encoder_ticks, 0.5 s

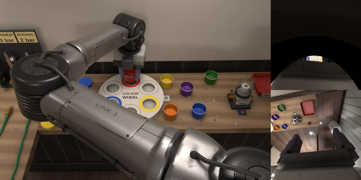R joints 111 37 -87 107 -69 100 -107, 459 -138 310, 0 0 -100, 0 -100 0, 94. L joints 91 60 -103 96 -91 78 -155, 531 380 55, 0 0 -100, -19 -98 0, 41. Torso joints 460. Base. Camera -66 379 637, 66 -2 -75, -4 -100 -1
3313,2468,1063,3267,1266,3186,827,94,3082,2727,882,3140,1013,2940,287,41,460,0,0,2048

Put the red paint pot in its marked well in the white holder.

3313,2468,1063,3267,1266,3186,827,94,3061,2722,877,3133,1001,2919,287,52,460,0,0,2048
